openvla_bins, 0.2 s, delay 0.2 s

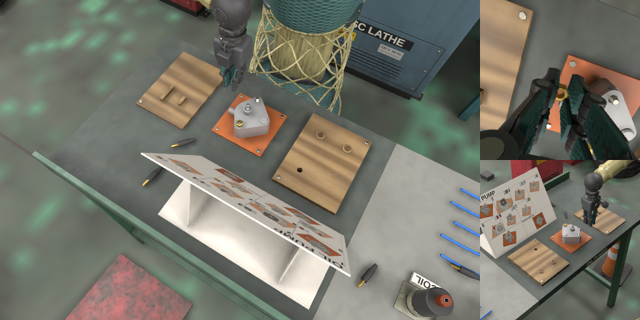R -18 -220 919, -1 44 90, 87 44 -21, 13. Camera 824, 0 -45 -89

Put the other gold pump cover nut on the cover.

145 139 122 128 103 77 0
